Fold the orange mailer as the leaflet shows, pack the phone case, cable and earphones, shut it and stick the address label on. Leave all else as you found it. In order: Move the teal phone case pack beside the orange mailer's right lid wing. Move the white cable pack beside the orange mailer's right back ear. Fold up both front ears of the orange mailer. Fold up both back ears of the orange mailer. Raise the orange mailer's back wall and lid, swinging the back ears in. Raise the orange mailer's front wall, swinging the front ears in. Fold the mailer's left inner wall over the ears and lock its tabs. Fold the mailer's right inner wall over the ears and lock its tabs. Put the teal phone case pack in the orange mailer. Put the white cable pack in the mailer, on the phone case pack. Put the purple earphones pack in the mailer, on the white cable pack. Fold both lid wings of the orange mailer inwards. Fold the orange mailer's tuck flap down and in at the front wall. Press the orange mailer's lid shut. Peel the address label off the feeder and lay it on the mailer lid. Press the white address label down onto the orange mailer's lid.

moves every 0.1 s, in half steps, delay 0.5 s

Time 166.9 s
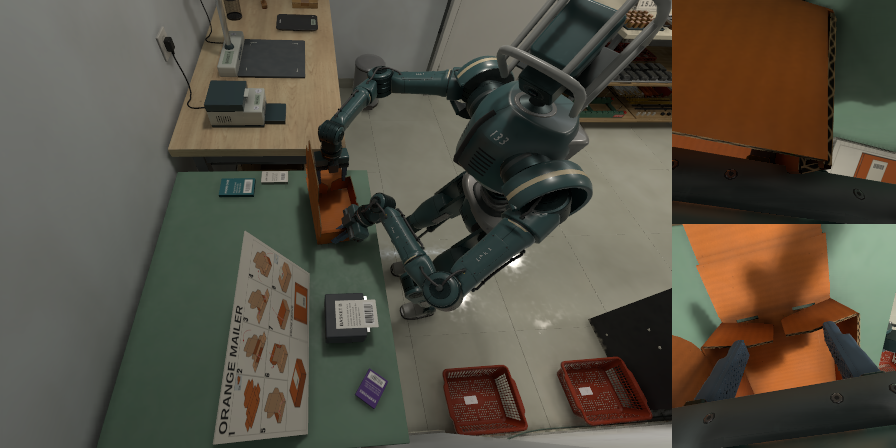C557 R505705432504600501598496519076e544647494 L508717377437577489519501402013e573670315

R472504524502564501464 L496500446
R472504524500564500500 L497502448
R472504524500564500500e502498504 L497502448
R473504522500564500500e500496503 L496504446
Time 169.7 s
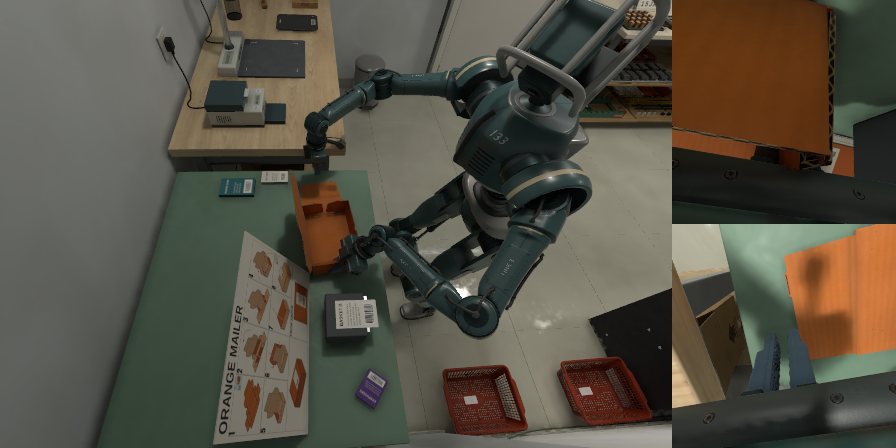C557 R491709445500600500520500402010e546651496 L506717349437576488520500402009e585661297

hold
hold
L494536498498500506505
L493538496498500506504
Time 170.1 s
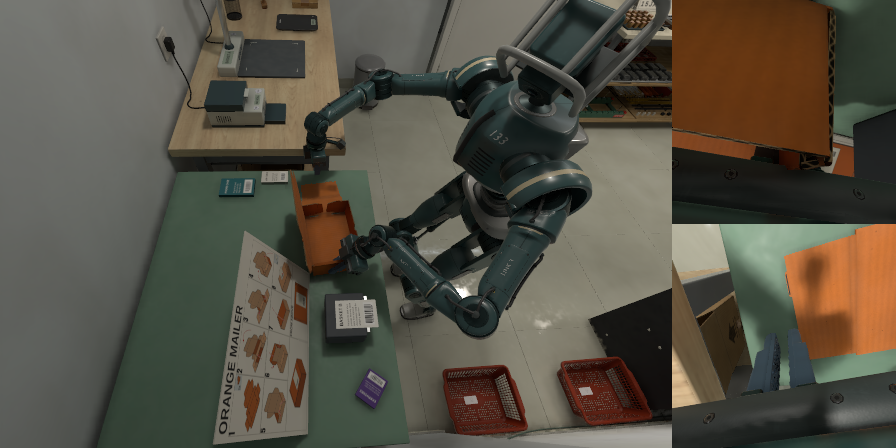C557 R491709445500600500520500402010e546651496 L505717349436576487520500402009e585661297

L493536496
hold
hold
L493536496498500506500
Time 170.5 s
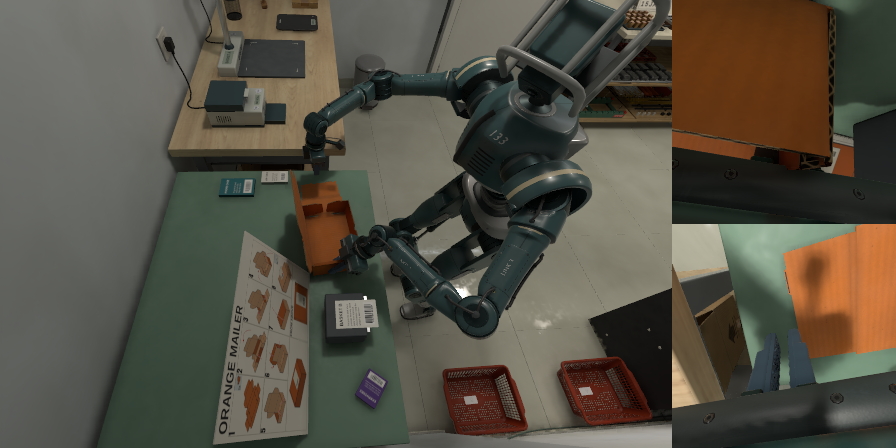C557 R490710445500600500520500402010e546651496 L505717349436576487520500402009e585661297

hold
hold
hold
hold
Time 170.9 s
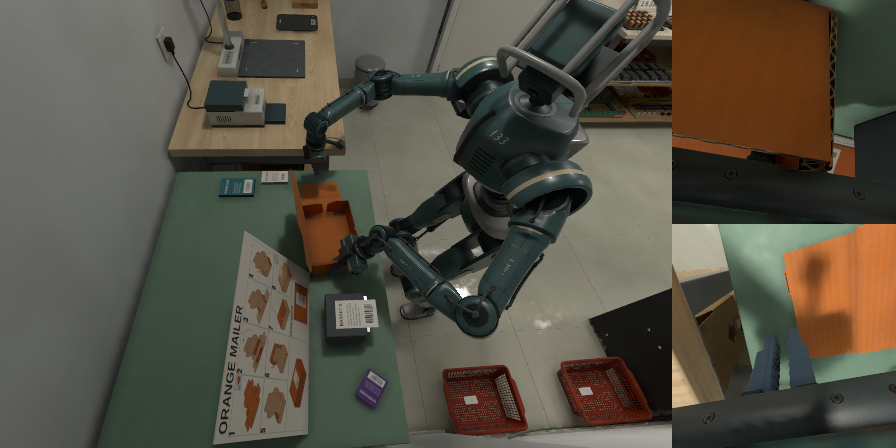C557 R491709445500600500520500402010e546651496 L505717349436576488519500402013e585661297

R496504499
hold
hold
hold
hold
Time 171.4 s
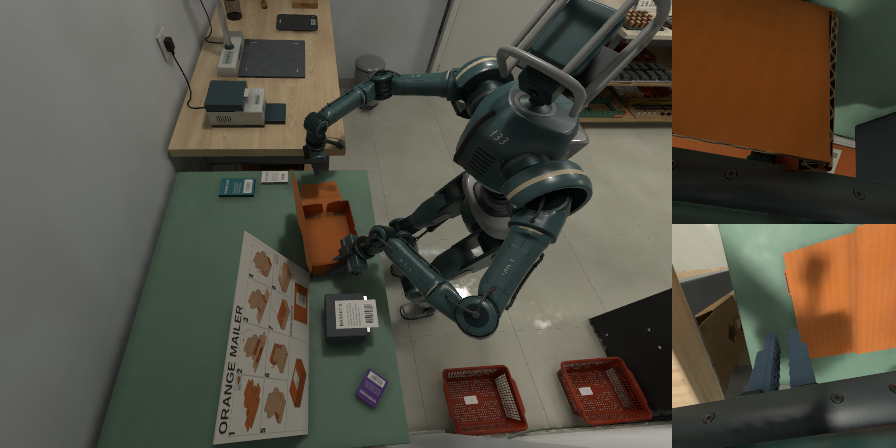C557 R491709445500600500520500402010e546651496 L505717349436576488519501402013e585661297

hold
hold
L491542495498498506504
L490546497
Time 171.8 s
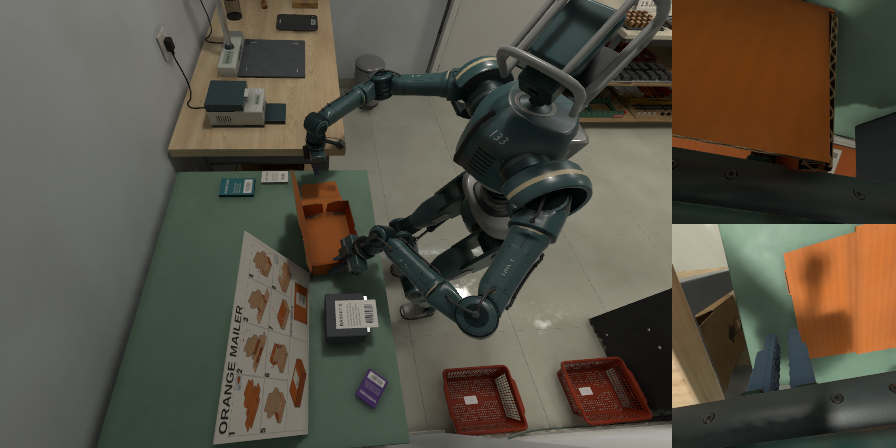C557 R491709445499600500520500402010e546651496 L505717349436576489519501402013e585661297

L488548495
hold
L494506498500500500500
L494506498500500500500
